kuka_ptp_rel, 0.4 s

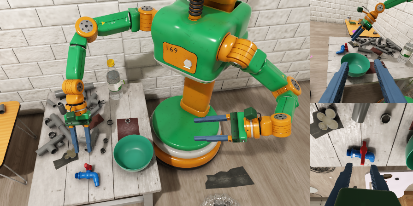R joints 96 37 -131 74 122 -24 161, 504 -151 106, 40 35 -85, -62 78 4, 34. L joints -38 43 43 124 123 -72 129, 286 174 246, 42 -85 -31, -82 -50 27, 48. Torso joints 378. Camera 702 313 839, -54 -39 -75, -59 81 0

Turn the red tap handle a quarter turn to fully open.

R: PTP_REL {A1 -0.33, A2 -1.13, A3 -1.09, A4 -0.46, A5 -0.30, A6 1.53, A7 2.74}
L: PTP_REL {A1 -0.58, A2 -1.11, A3 -0.35, A4 0.34, A5 -0.16, A6 0.77, A7 0.46}
